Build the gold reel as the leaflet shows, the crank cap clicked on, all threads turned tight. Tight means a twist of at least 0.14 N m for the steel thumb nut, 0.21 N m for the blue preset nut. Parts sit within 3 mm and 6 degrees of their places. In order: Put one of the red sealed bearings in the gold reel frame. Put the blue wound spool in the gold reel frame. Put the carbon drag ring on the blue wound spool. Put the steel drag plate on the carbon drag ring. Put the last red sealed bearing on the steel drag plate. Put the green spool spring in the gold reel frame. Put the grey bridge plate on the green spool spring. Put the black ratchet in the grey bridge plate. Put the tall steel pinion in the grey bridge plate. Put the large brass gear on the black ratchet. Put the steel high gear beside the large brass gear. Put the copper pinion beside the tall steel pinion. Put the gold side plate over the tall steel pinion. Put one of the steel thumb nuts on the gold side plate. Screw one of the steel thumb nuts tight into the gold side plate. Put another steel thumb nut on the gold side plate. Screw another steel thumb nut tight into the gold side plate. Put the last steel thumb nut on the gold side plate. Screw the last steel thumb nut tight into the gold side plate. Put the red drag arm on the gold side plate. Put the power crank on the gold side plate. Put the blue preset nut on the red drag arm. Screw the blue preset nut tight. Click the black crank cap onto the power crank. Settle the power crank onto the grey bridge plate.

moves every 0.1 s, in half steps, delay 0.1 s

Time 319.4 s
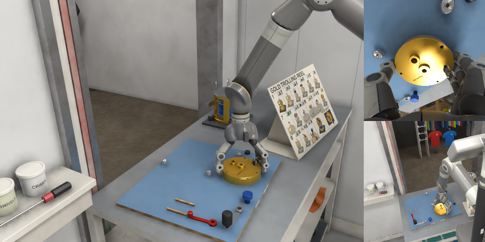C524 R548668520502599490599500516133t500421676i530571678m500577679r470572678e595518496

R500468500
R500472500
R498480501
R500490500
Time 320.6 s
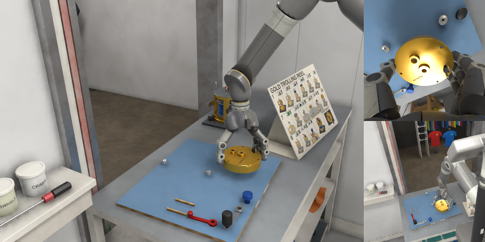C524 R549658525503600491595500532133t500421676i530571678m500577679r470571678e599513497

R519448575500434500500
R518446578500432500500
R518446578499432498500
R516446579499430498500
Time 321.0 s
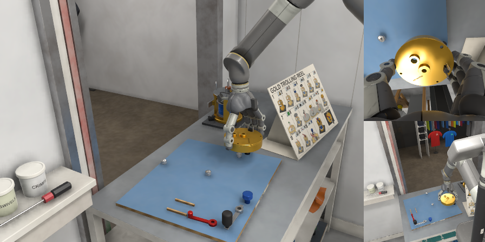C524 R553646542507600493567500574133t500421676i530571678m500577679r470571678e605509505

R515450580500430500500
R512452579500432500500
R513452581500432500500
R511452582500432500500
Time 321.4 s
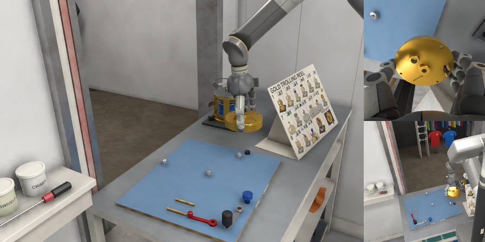C524 R556636560510599498520500598133t500421676i530571678m500577679r470571678e611507514

R508454584500432500500
R506458585500434500500
R506460585500434500500
R504462586500434500500
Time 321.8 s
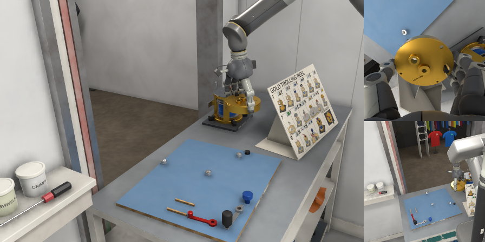C524 R557626579510599503468501595133t500421676i530571678m500577679r470571678e616507522

R501462588500434500500
R499466589500434500500
R497468590500436500500
R495470589501436502500
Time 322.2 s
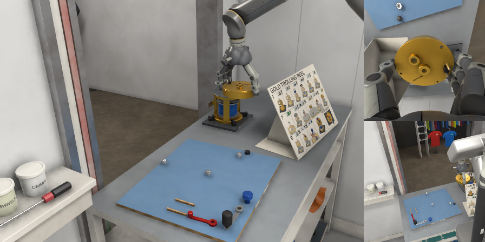C524 R557618598507600506426501567133t500421676i530571678m500577679r470571678e619511531

R493470590501436502500
R493472590500438500500
R493472590500438500500
R494474587501440502500
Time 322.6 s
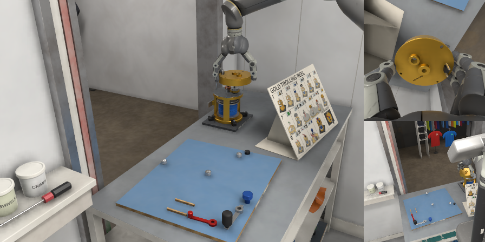C524 R555612618503600508403501525133t500421676i530571678m500577679r470571678e620519542

R494476580503446501500
R493482571503452501500
R492502561501460502500
R491524552501470502500
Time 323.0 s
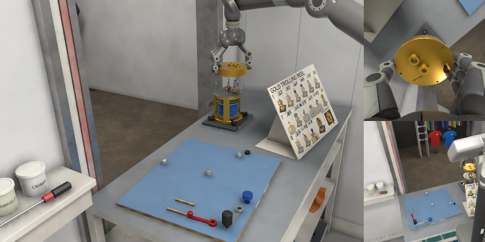C524 R553608635499600509401501485133t500421676i530571678m500577679r470571678e618534553

R493532539502480499500
R494528522502490499500
R495520508
hold
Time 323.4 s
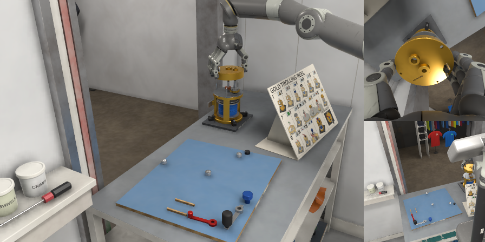C524 R552615642498600509404501472133t500421676i530571678m500577679r470571678e614553558

hold
hold
hold
hold
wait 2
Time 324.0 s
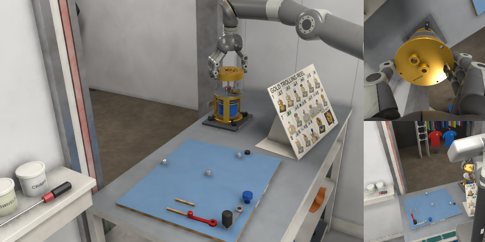C524 R552616642498600509404501472133t500421676i530571678m500577679r470571678e614553558

R499508498
R501518497501498502500
R501530497
R502534499
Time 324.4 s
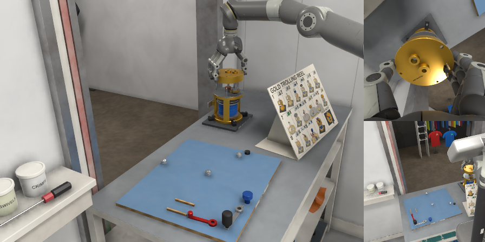C524 R551619642498600509404500472133t500421676i530571678m500577679r470571678e615551558

R500532500
R500524500
R502516499
R502516499
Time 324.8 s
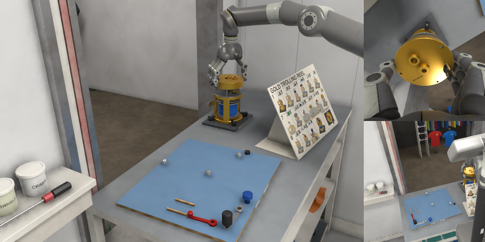C524 R552626642498600509404500472133t500421676i530571678m500577679r470571678e616551559

R500518500
R500518500
R500516500
R499516498
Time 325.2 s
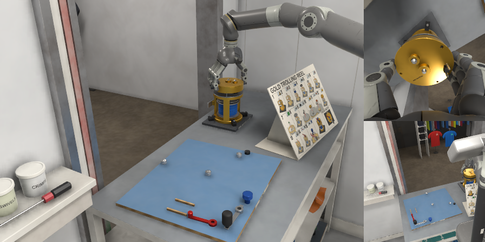C524 R552630642498600510404500472133t500421676i530571678m500577679r470571678e616552559

R499516498
R500514500
hold
hold
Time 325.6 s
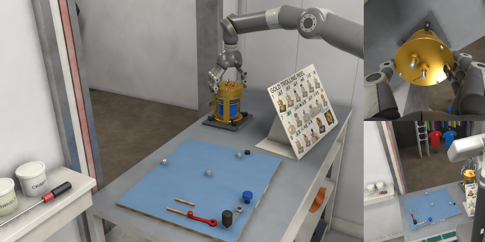C524 R552634642498600510404500472133t500421676i530571678m500577679r470571678e616553559

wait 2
R500500500t500514502i500491501m500494501r500491501
Rt500501500i500500501m500500501r500500501
Rt500499500i500502500m500502500r500502500
Rt500498500i500503500m500503500r500503500
Rt500497500i500503500m500503500r500503500
Rt500494500i500511500m500507500r500509500
Rr500510500
Rt500497500m500501500
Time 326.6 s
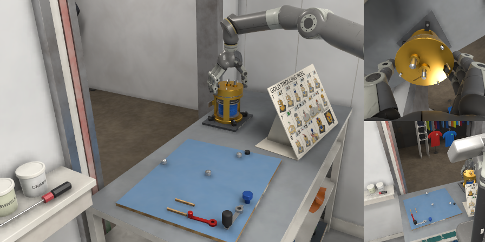C524 R552634642497599510404500472144t500415676i530578678m500583679r470578678e616553560

Rr500502500
Rt500501500
R500494500m500500499
R500482500
R502464499
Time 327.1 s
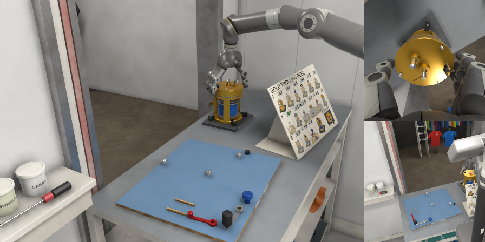C524 R552634642497600510404500472147t500413676i530585678m500584679r470585678e616553559

R502446499
R500444500
R499458498
R499478498
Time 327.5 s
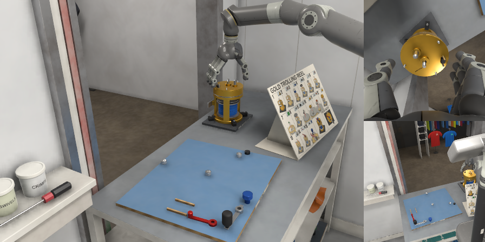C524 R552623642497599510404500472148t500413676i530585678m500585678r470585678e616550559

hold
hold
hold
hold
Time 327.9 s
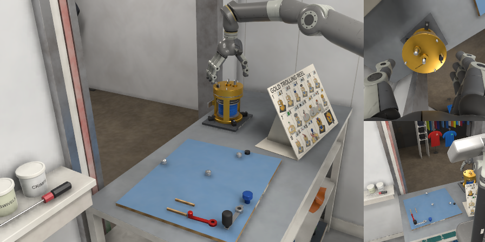C524 R551621642497599510404500471148t500413676i530585678m500585678r470585678e615550558

hold
Rt500499500i500507498m500501500r500507498
Rt500497500i500518493m500503500r500518493
Rt500495500i500530486m500505500r500530486
Rt500495500i500529484m500504500r500529484
Ri500521486r500521486
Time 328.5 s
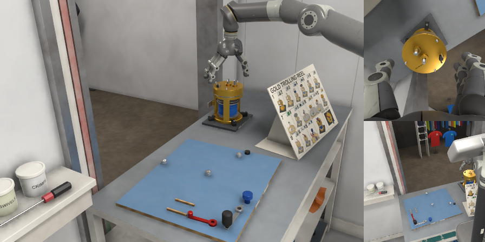C524 R551621642497600510404500472152t500410675i530603672m500588678r470603671e615550558

Rr500511491
Ri500506495
Ri500503498
R500496500t500505500m500495500
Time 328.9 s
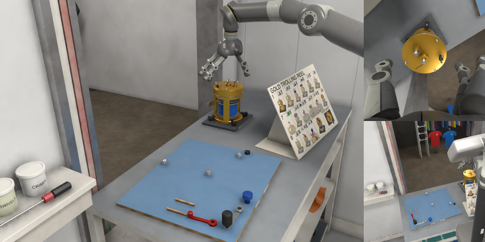C524 R551621642497600510404500472152t500407675i530623658m500590678r470623657e615550558

R499486498t500513500m500487500r500501500
R497478490t500512500m500488500
R486484469500498500500t500510500m500488500
R475496445500496500500t500508500m500488500
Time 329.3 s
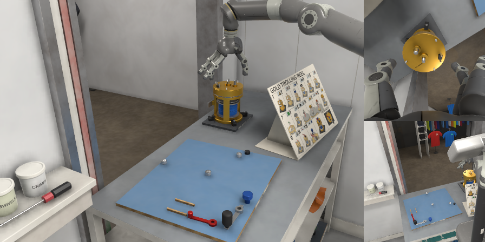C524 R551618641497600510404500472137t500418676i530624658m500578678r470626656e615548558

R463506422500494500500t500507500m500488500e509428469
R452516403503492501500t500506500m500488500
R447522392503492501500t500507499m500488500
R445524388501492502500t500508499m500488500
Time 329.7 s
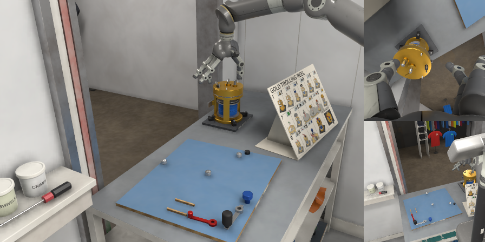C524 R544620625497599510405500467114t500426676i530624658m500564678r470625657e617533551

R444526389501492502500t500508500m500488500
R441528393501494502500t500509500m500488500
R436530396503494501500t500510500m500488500
R434534400502492499500t500510500m500488500
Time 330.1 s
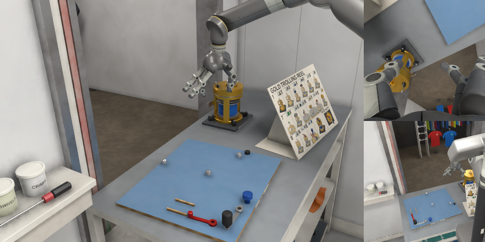C524 R532625600495599512407500463091t500435676i530624658m500549678r470625657e613525541

R429536403500492500500t500510500m500488500
R426540407501492502500t500510500m500488500
R422540411502492503500t500510500m500488500
R418542413501492502500t500512500m500495500
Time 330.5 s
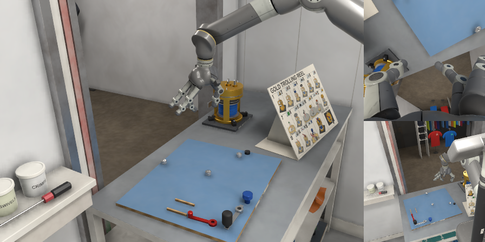C524 R516634578494599513410501457065t500446676i530624658m500535678r470625657e603527532

R416544417501492502500t500512500m500495500
R414546421501494502500t500512500
R413546424502494503500t500512500
R413546424504492502500t500512500
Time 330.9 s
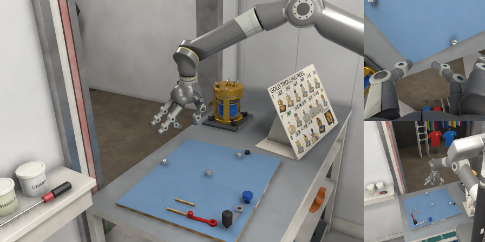C524 R498643559493599513412500453044t500459676i530624658m500527678r470625657e591539524

R421548430504492502500t500507498i500499500m500488497r500498501
R433552442t500503500i500501499m500499500r500499500
R457550463501496502500t500506499i500501499m500493498r500499500
R479540484t500502500i500505496m500506501r500502499
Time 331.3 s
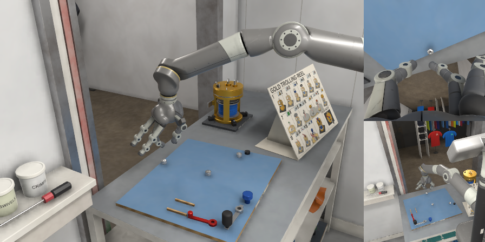C524 R481654544492599515414501449028t500469675i530621660m500521677r470623658e580559513

R495524499m500505501
Ri500502498
hold
hold
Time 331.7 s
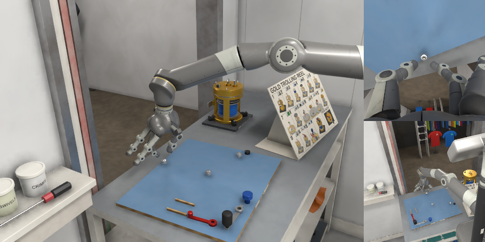C524 R479660541491598515415501448030t500472675i530625657m500525678r470625657e578566511

hold
hold
R500500500
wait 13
R501512502
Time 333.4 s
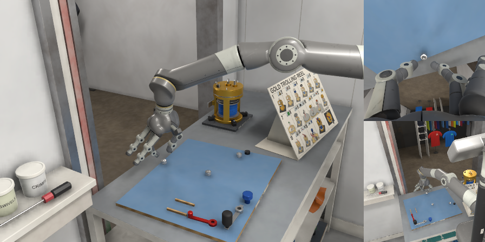C524 R478660541491598515415500447031t500472675i530624657m500526678r470625657e578566511

R503524501
R503536501
R501542502
R500536500
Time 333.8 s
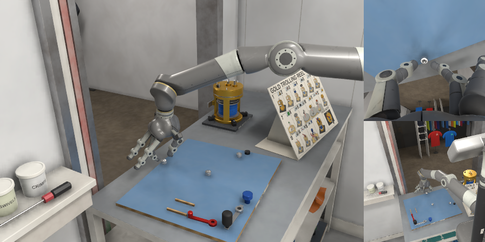C524 R479666542491599515415500448031t500472675i530624657m500526678r470625657e578569511

R500524500
R500510500
hold
hold
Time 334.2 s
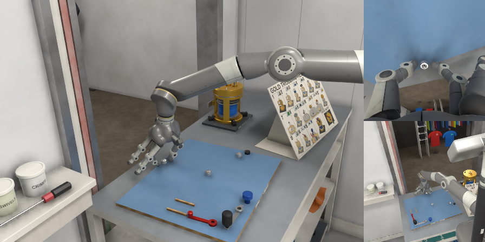C524 R479670542491598515415500447031t500472675i530624657m500526678r470625657e577573511

Rt500504500m500496500
hold
Rm500495500
Rt500504500m500496500
Rm500496500
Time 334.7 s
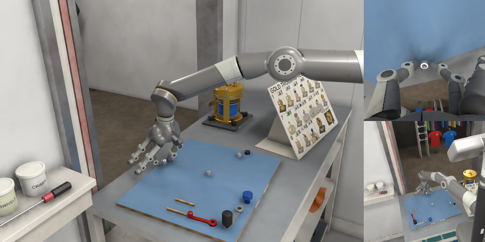C524 R479670542491598515415500447024t500475675i530624657m500522678r470625657e577573511

R500502500498500501500t500504500m500495500
hold
Rt500499500m500499499
R499504498t500504499i500497502m500492497r500498501
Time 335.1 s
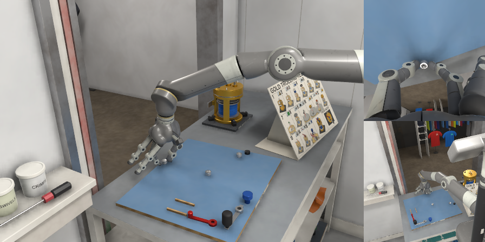C524 R479670542491599515415500447019t500477676i530624657m500519678r470625657e577573511

Rt500509497i500493506m500485494r500494505
Rt500513495i500492506m500481492r500493506
Rt500513495i500492506m500483493r500492506
R499500498t500513495i500492506m500483493r500492506
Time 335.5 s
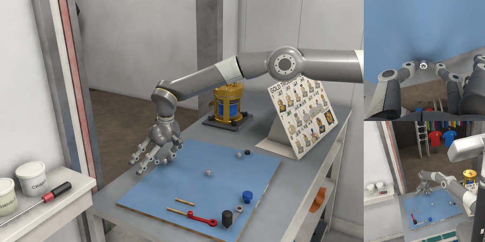C524 R479670542491598515415500447016t500477675i530617663m500516677r470619662e577573511

R499492498t500512496i500492505r500492506
R500482500t500513496i500492505r500492505
R501472502t500509498i500492505m500488496r500492505
R501472502t500505499i500492505m500493498r500492505
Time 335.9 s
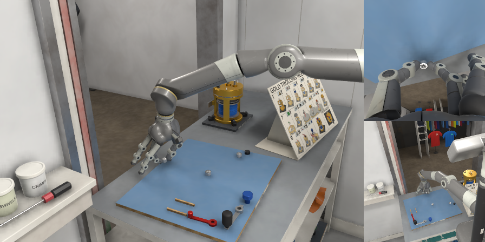C524 R479668542491599514415500447015t500478675i530608669m500517677r470608669e578571511

R500474500i500492505r500492505
R500482500i500491504r500493504
Ri500494503r500496502
hold
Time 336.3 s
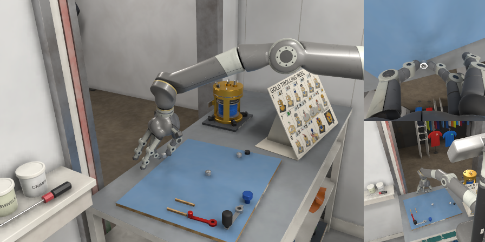C524 R479663542491599514415500447016t500477675i530597675m500517678r470599675e578567512

R500500500i500498501r500498501
hold
R506494503
R515488510500498500500
R530476519500494500500
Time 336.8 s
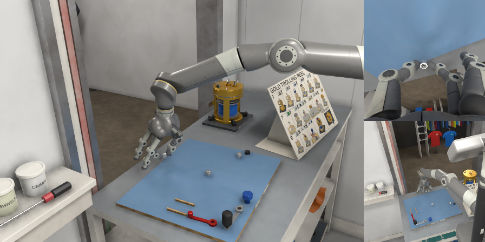C524 R479663542491599514415500447016t500477675i530595676m500517678r470597676e578566512

R549462531500490500500e535414540
R568446544500486500500t500506498m500491497r500499500
R584436552500484500500t500507498m500489496
R589432556499482498500t500509497m500487495r500499500
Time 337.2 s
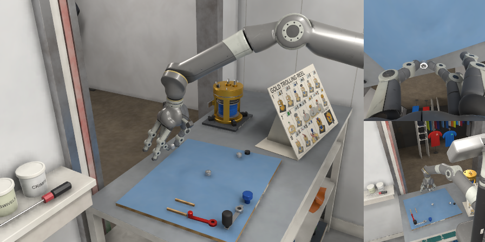C524 R489655549489598514419500441016t500478675i530595676m500517678r470597676e585548520

R591432555499482498500t500510497m500485494r500498500
R584438552499484498500t500511496m500483493
R574444547499484498500t500512496m500481492
R556458536499488498500
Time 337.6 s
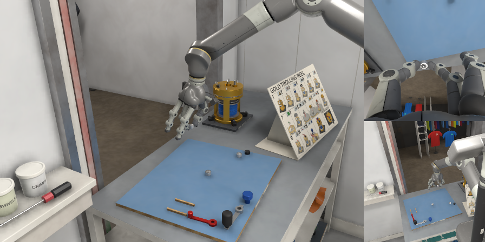C524 R508641561487598513428500431016t500478675i530595676m500517678r470594676e601527528

R538474524499494498500t500513495m500480491
R519486512499496498500
Rt500511496m500483493
Rt500507498i500499500m500489496r500500501
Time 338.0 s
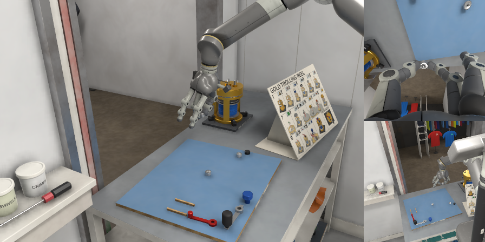C524 R517634567486598512433499426015t500478675i530595676m500517678r470594676e610520532

Rt500505498m500491497
hold
Ri500501500
hold
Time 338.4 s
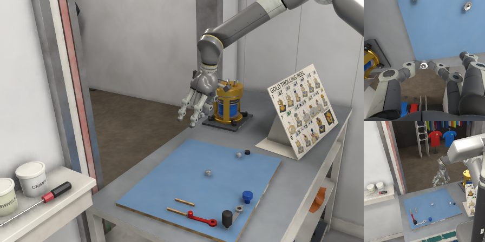C524 R517634567487598512433500426016t500478675i530594676m500518678r470594677e610520532

B500500504
B499500511
B498500519
B497500526
R501498497 B497500533
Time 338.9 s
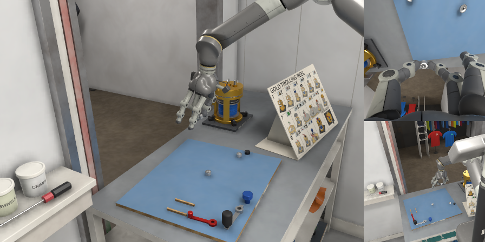C524 R515634562487598511435500424016t500478675i530595676m500518678r470594677e608520529

B496500540
R499500498 B495500547
B494500553
R499500498 B494500558
